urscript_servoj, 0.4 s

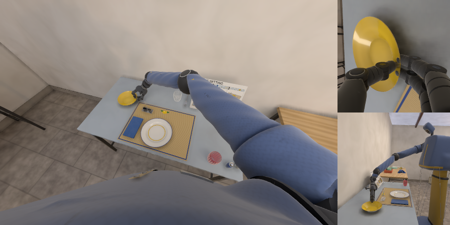R joints 72 -14 -120 35 -27 29 -115, 884 400 48, -2 61 -80, 4 -79 -61, 0, tips 0 -6 174, 15 15 177, -15 15 177. Torso joints 868. Base. Head 4 55. Camera 131 5 912, 56 4 -82, 7 -100 0
servoj([1.2649, -0.2478, -2.0874, 0.6061, -0.4758, 0.5041, -2.0070])
rq_move(255)
set_thumb([0.000, -0.006, 0.174])
set_index([0.015, 0.015, 0.177])
set_middle([-0.015, 0.015, 0.177])
set_torso([0.868])
set_base([0.000, 0.000, 0.0000])
set_head([0.0749, 0.9643])

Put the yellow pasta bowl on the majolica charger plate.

servoj([1.2743, -0.2189, -2.0633, 0.6533, -0.4628, 0.4916, -2.0052])
set_thumb([0.000, 0.015, 0.162])
set_index([0.015, -0.002, 0.169])
set_middle([-0.015, -0.005, 0.169])
set_base([0.000, 0.000, -0.0001])
set_head([0.0733, 0.9643])
